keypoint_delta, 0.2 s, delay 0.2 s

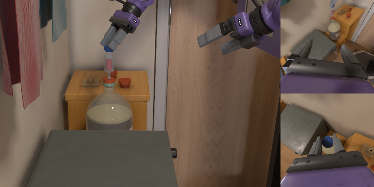R -100 352 1348, -53 74 -41, -61 0 79, 37. L 198 267 1042, -68 55 48, 71 35 61, 94. Camera 583, 1 36 93, 100 -2 0

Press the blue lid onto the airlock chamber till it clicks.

R498511496477500529522500470 L500499501
